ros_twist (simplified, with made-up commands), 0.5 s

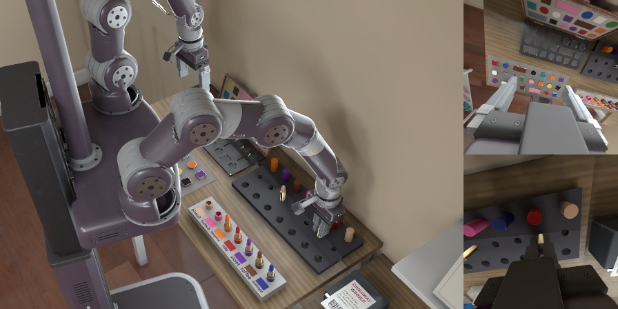R 499 -205 46, -1 0 -100, 28 -96 0, 13. L 294 275 254, 1 0 -100, 35 -94 0, 94. Base. Camera -28 -1000 1260, 23 67 -71, 94 -33 -1

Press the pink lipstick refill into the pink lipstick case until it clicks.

right_twist: {linear: {x: -0.002, y: 0.002, z: 0.033}, angular: {x: 0.00, y: 0.00, z: 0.00}}
right_gripper: {position: 0.000}
left_twist: {linear: {x: 0.001, y: 0.000, z: 0.000}, angular: {x: 0.00, y: 0.00, z: 0.00}}
left_gripper: {position: 0.094}
cmd_vel: {linear: {x: 0.000, y: 0.000}, angular: {z: 0.000}}
